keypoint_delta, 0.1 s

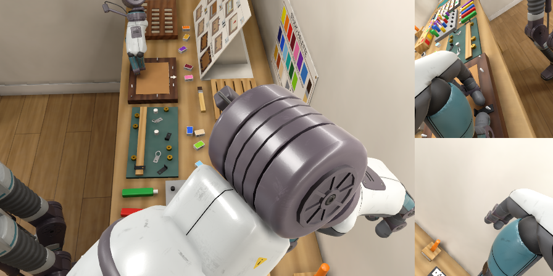R 163 448 232, 0 100 0, 94 0 34, 119, tips 21 -14 152, 30 130 154, 6 130 155. L -211 969 1123, 1 100 -5, -21 5 98, 5, tips 24 -39 133, 27 -75 135, 9 -55 81. Base. Camera 988, 3 76 64, 100 -4 0

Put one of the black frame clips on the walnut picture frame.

R500500500 L500500500499501505501501496t500503501i500500501m500500500 B500500500
